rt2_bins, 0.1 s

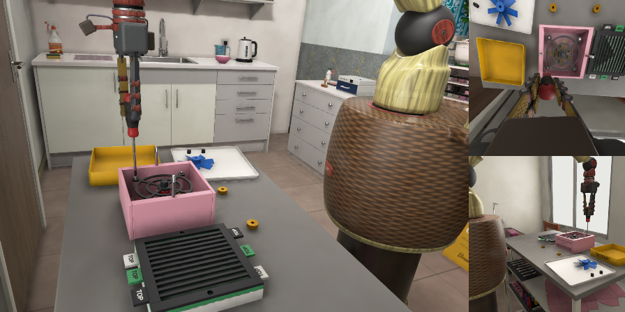R 708 124 240, 0 1 -100, -47 88 0, 29. Camera 510 848 434, -4 -93 -37, -100 2 7

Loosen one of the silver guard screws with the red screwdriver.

0 128 128 128 128 128 149 215
